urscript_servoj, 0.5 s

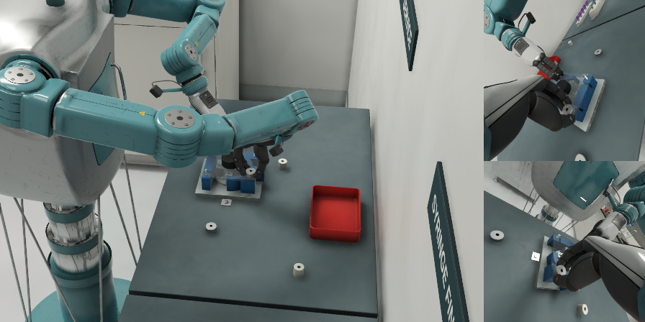R joints 84 7 -87 50 115 -96 -109, 473 -42 73, 0 1 -100, -89 46 0, 17, tips 16 31 124, 24 63 125, 6 62 125. L joints 73 36 -90 134 34 -79 68, 367 47 73, 0 0 -100, -85 52 0, 17, tips 14 -31 124, 24 -64 125, 5 -62 124. Torso joints 343. Base. Camera 600 -1296 1062, -9 79 -61, 99 12 0
servoj([1.4688, 0.1176, -1.5235, 0.8704, 2.0138, -1.6735, -1.9086]) # right
rq_move(211) # right
set_thumb([0.016, 0.031, 0.124]) # right
set_index([0.024, 0.063, 0.125]) # right
set_middle([0.006, 0.062, 0.125]) # right
servoj([1.2799, 0.6206, -1.5675, 2.3382, 0.5945, -1.3767, 1.1952]) # left
rq_move(210) # left
set_thumb([0.014, -0.031, 0.124]) # left
set_index([0.024, -0.064, 0.125]) # left
set_middle([0.005, -0.062, 0.124]) # left
set_torso([0.343])
set_base([0.000, 0.000, 0.0000])

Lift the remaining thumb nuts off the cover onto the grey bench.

servoj([1.4958, -0.0579, -1.5607, 0.6367, 1.9288, -1.8922, -2.2893]) # right
rq_move(250) # right
set_thumb([0.015, 0.044, 0.120]) # right
set_index([0.022, 0.054, 0.123]) # right
set_middle([0.006, 0.055, 0.122]) # right
servoj([1.2165, 0.4755, -1.5209, 2.3323, 0.5101, -1.7380, 1.5266]) # left
rq_move(250) # left
set_thumb([0.016, -0.044, 0.120]) # left
set_index([0.023, -0.057, 0.123]) # left
set_middle([0.005, -0.056, 0.122]) # left
